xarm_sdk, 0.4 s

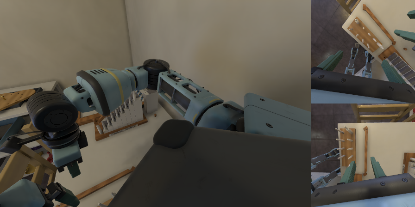R 434 -47 255, 6 22 -97, 96 -29 0, 42. L 320 47 302, 0 0 -100, 2 -100 0, 110. Base. Head -57 38. Camera 146 -73 607, 43 -66 -62, -84 -55 0
right.set_servo_cartesian([433.7, -47.0, 254.8, -180.0, -13.1, 73.4])
right.set_gripper_position(326)
left.set_servo_cartesian([319.8, 46.5, 302.3, -179.9, 0.2, 1.1])
left.set_gripper_position(850)
base.move(0.0, 0.0, 0.0)
head.move(-56.8, 38.0)

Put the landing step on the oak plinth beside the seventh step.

right.set_servo_cartesian([442.3, -79.6, 307.8, -180.0, -10.9, 72.6])
right.set_gripper_position(609)
left.set_servo_cartesian([319.8, 46.8, 302.3, -179.9, 0.2, 1.1])
